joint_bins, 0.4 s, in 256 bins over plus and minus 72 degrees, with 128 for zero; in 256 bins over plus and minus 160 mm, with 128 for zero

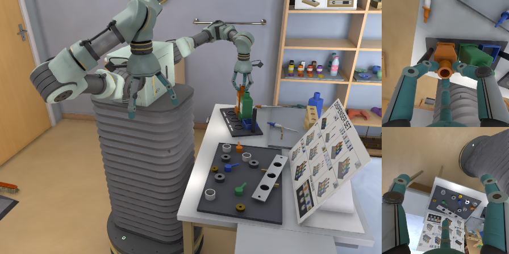R joints 169 73 -127 113 -129 165 57, 278 -418 1175, 0 0 -100, 0 100 0, 142, tips 0 -82 147, 71 41 147, -71 41 147. L joints 118 71 -113 124 -115 107 -11, 380 355 956, 1 0 -100, 88 -48 1, 30, tips 0 24 146, 21 -11 147, -19 -10 146. Torso joints 315. Base. Camera 726 -1138 1537, -35 81 -47, 92 38 -2

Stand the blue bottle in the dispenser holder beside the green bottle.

128 128 128 128 128 128 128 255 128 128 128 128 128 128 128 128 128 135 127 130 126 131 136 122 63 128 127 129 129 128 128 127 128 129 128 128 128 128
